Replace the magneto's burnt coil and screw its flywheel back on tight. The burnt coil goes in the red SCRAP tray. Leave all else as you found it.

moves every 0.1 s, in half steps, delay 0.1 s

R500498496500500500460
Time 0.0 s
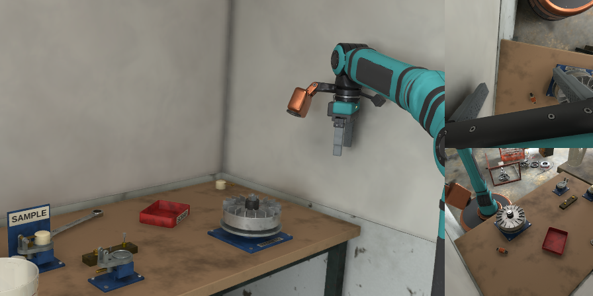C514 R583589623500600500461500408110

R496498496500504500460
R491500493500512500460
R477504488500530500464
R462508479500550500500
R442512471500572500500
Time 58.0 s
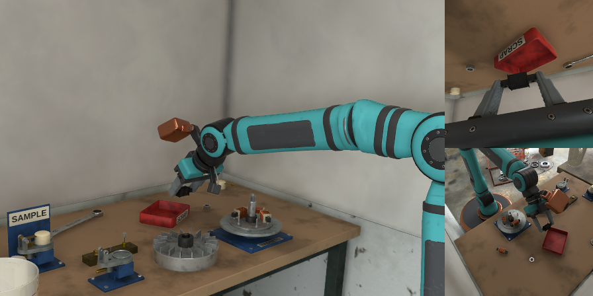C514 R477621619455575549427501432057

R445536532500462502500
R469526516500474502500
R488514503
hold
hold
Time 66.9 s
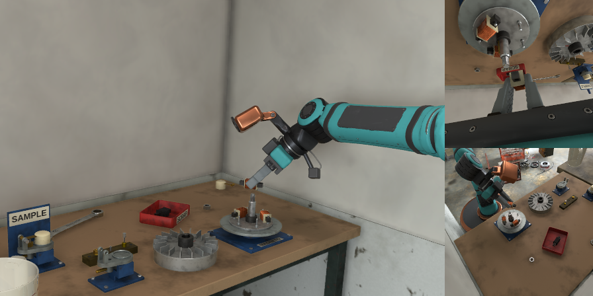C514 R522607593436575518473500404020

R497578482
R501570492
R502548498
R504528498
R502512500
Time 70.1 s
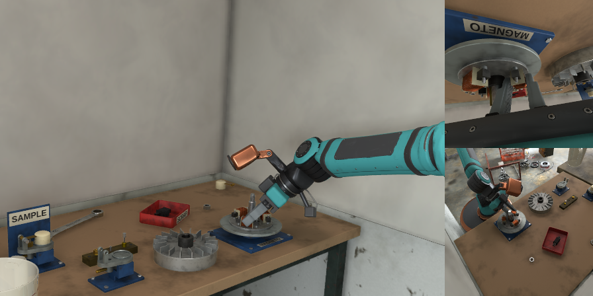C514 R522628590436575518472500404024

R468448473502512504500
R445462456504518506500
R425480440503526508500
R413496431505530510500
R411504431505532510500
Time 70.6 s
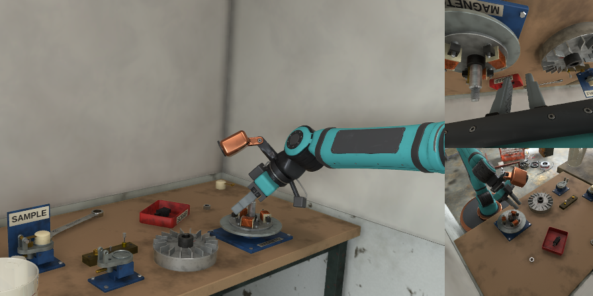C514 R513619584436573526462500407024

R417508433505530508500
R421506437505528508500
R425506440503526508500
R428504444503524510500
R442506453503520508500
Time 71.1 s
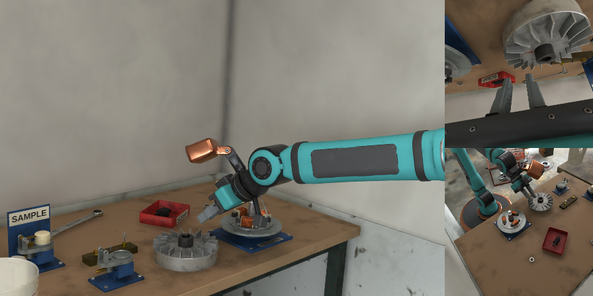C514 R495621570440568543442501418024

R457504464504516506500
R476502478
hold
hold
hold
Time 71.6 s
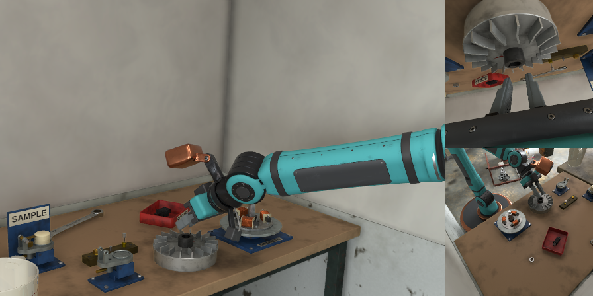C514 R485622563443564551434500425024

hold
hold
R502498500
hold
hold
R502498500500500500529
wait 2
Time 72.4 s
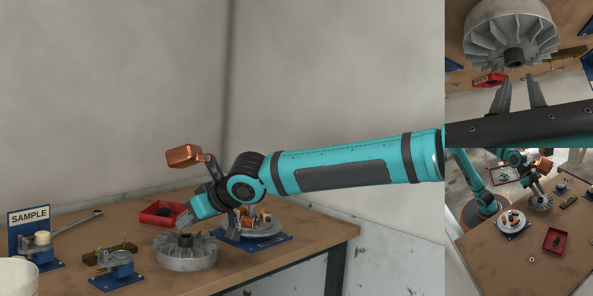C514 R485622563443564551434500425037

hold
R502500498
R502504498
R502512498
R502524500
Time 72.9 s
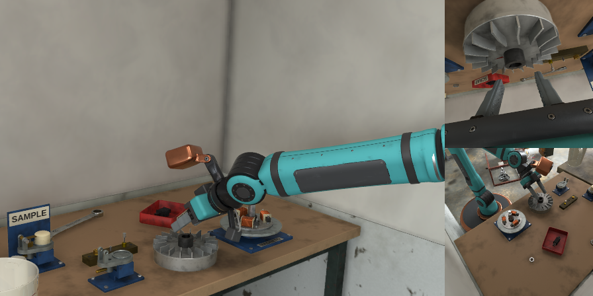C514 R485623563443564551434500425053

R502534500
R502536500
R502530498
R502522498
R502512498
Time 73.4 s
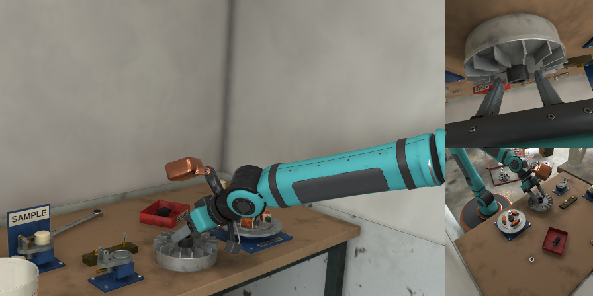C514 R486630563443564551434500425053

R502506500
hold
hold
hold
R502498498500500500460
R502498498500500500460
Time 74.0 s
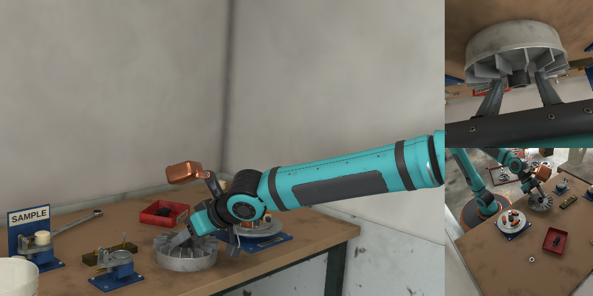C514 R486631563443564551434500425053

R502498498500500500460
hold
R500496498
R500488498
R502478498
R502456500
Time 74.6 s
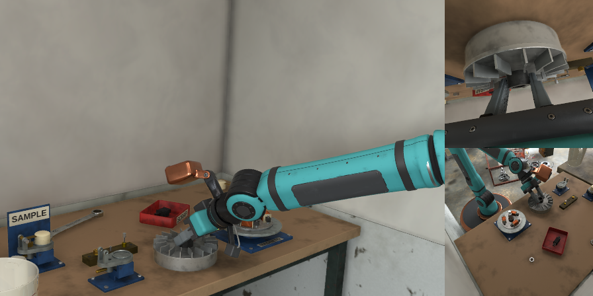C514 R485631563443565551434500425034

R504434500502502502500
R504410500502504502500
R508400503
R519398514500506500500
R532410529500508500500
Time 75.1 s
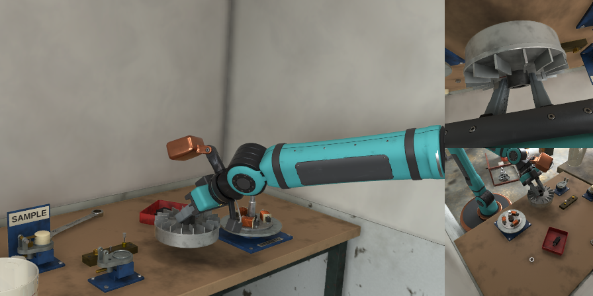C514 R486615563444564552432500426034

R550428548500510502500
R567444564502508502500
R582458577502508500500
R588464581502510500500
R589468585500510500500
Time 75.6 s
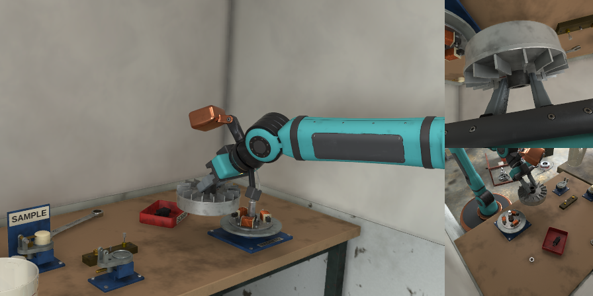C514 R499602576447564555428500431034

R589468585500510500500
R590470583502510500500
R586476579502510500500
R575492568502508500500
R558508555502508500500
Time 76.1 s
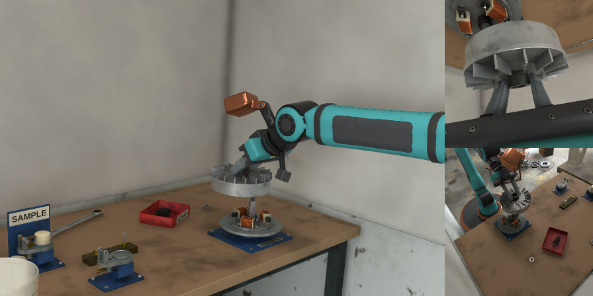C514 R518597594451564558423499436034

R537526535
R523532518
R512530505500502500500
R504522500
hold
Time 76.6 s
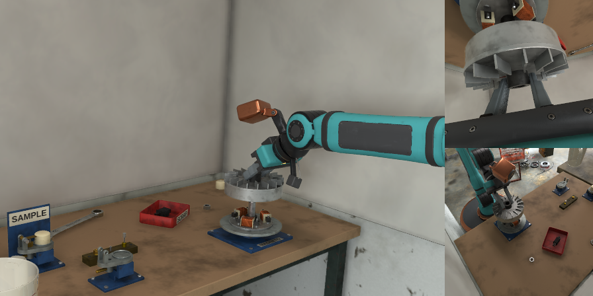C514 R524603600453564560421500438034

hold
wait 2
R502498496
R502504496
R502508496
R502510498
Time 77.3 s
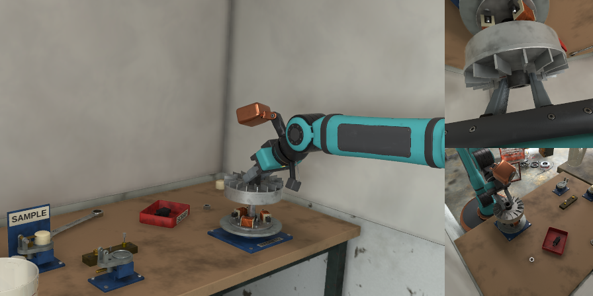C514 R524604600453564560421500438034

R502508498
R502508498
R502510498
R502510498
R502510498
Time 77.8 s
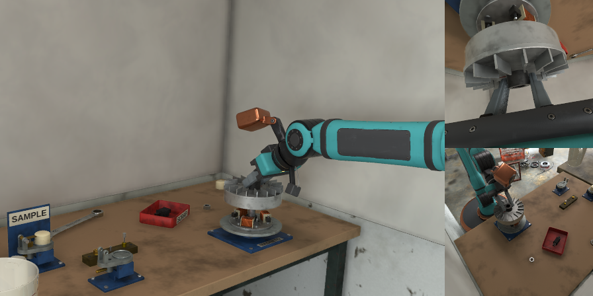C514 R524607600453564560421500438034

R502510498
R502510498
R502510498
R502508498
R502510498
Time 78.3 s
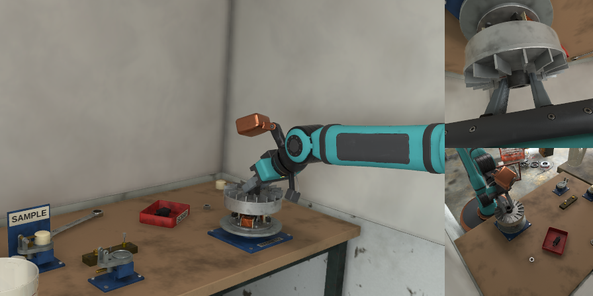C514 R524611600453564560421500438034

R502510498
R502510498
R502510498
R502510498
R502510498
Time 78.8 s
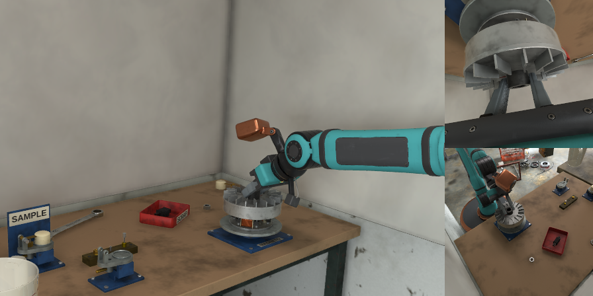C514 R524614600453564560421500438034

R502508498
R502508498
R502510498
R502510498
R502510498
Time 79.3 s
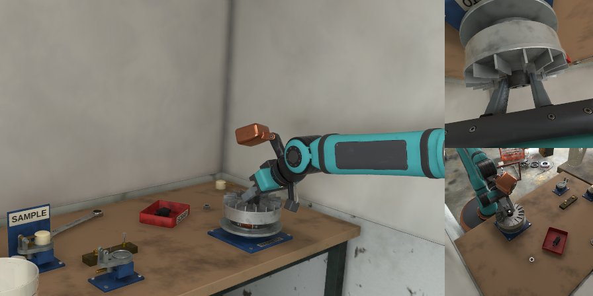C514 R524617600453564560421500438034

R502510498
R502510498
R502510498
R502506498
hold
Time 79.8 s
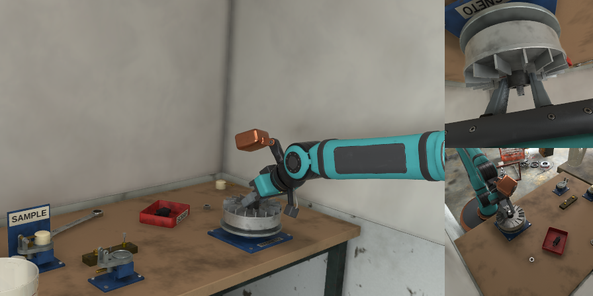C514 R524620600453564560421500438034

hold
R502496498
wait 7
R502498498500500500516
hold
hold
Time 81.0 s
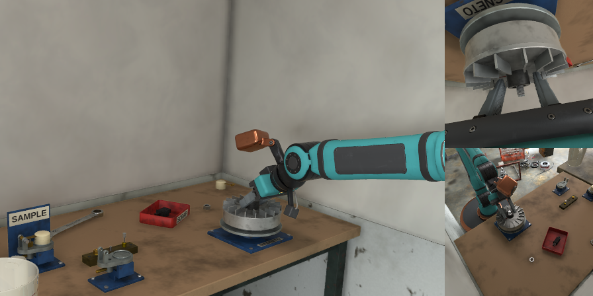C514 R524620600453564560421500438050

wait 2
R500492498
R500486498
R502466498
R502446500500498500500
R498432506498494498500
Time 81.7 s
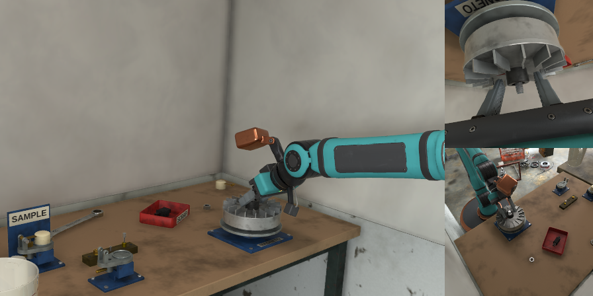C514 R524618600453564560421500438050

R489434515494486494500
R473456536489472485500
R459482559484456477500
R448510576480442468500
R443528586479434464500
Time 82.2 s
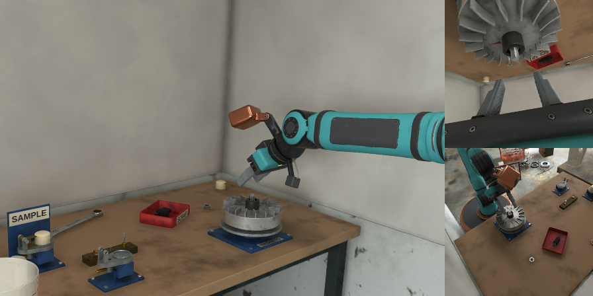C514 R520607605450571549431502427050

R443536588479432462500
R443538592481430460500
R444538594485430459500
R444540598492428455500
R448542598498426454500
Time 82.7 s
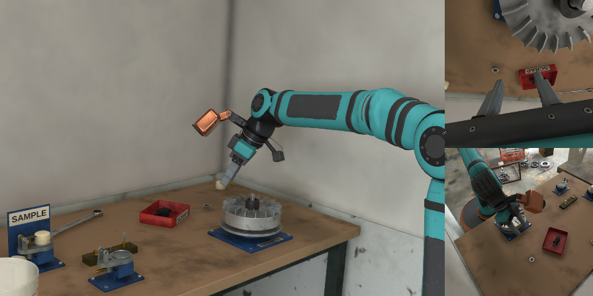C514 R508614626459590512478503403050

R452548595502426452500
R459556583504428454500
R471560562507438460500
R485560539507452468500
R495544516506470480500
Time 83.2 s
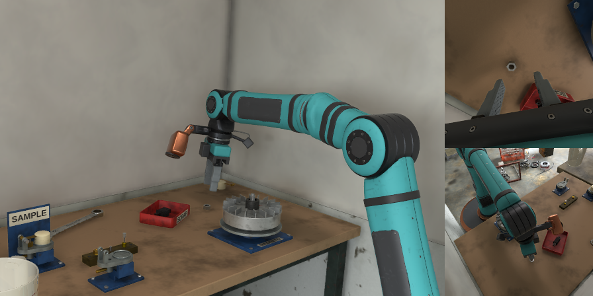C514 R497627646491600498533501406050

R500530504503484490500
R502514500502494496500
R502504498
hold
hold
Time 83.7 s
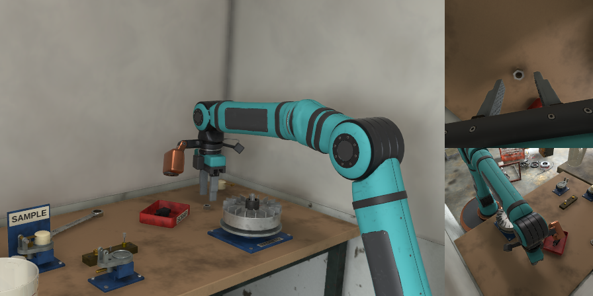C514 R497634648500600500547500412050

hold
hold
hold
R500496496
R500494496
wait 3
R500504498
R500510498
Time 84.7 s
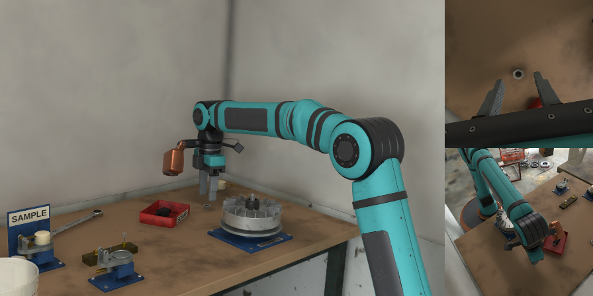C514 R497633648500600500546500411050

R500522498
R500526498500498500500
R502530498
R502528498
R502520498
